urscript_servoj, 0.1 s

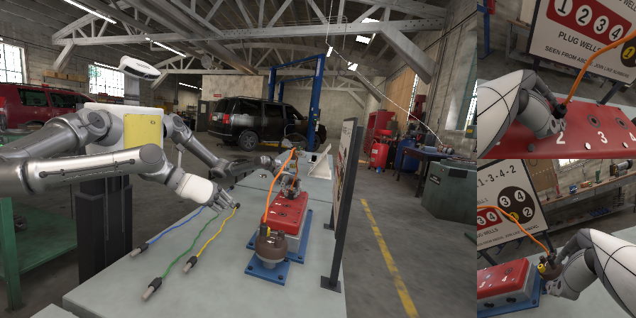R joints 34 72 -29 118 -127 42 -85, 615 -205 208, 29 74 -61, 94 -35 3, 22, tips 14 24 134, 16 78 135, 7 47 80, -11 44 71. L joints 31 39 -17 97 60 -49 55, 752 217 130, 14 -82 -56, -99 -16 -2, 12, tips 15 -30 134, 17 -67 135, 7 -49 67, -11 -47 60. Torso joints 739. Base. Camera 871 -805 461, -34 92 -18, 93 36 8
servoj([0.5897, 1.2627, -0.5095, 2.0558, -2.2116, 0.7246, -1.4876]) # right
rq_move(200) # right
set_thumb([0.014, 0.024, 0.134]) # right
set_index([0.016, 0.078, 0.135]) # right
set_middle([0.007, 0.047, 0.080]) # right
set_ring([-0.011, 0.044, 0.071]) # right
servoj([0.5327, 0.6745, -0.2898, 1.6941, 1.0491, -0.8509, 0.9530]) # left
rq_move(226) # left
set_thumb([0.015, -0.030, 0.134]) # left
set_index([0.017, -0.067, 0.135]) # left
set_middle([0.007, -0.049, 0.067]) # left
set_ring([-0.011, -0.047, 0.060]) # left
set_torso([0.739])
set_base([0.000, 0.000, 0.0000])

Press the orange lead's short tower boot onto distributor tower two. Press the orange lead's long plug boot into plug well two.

rq_move(201) # right
set_middle([0.006, 0.047, 0.080]) # right
rq_move(205) # left
set_thumb([0.014, -0.023, 0.134]) # left
set_index([0.016, -0.075, 0.135]) # left
set_middle([0.007, -0.049, 0.069]) # left
set_ring([-0.011, -0.045, 0.063]) # left
set_base([0.000, 0.000, 0.0004])
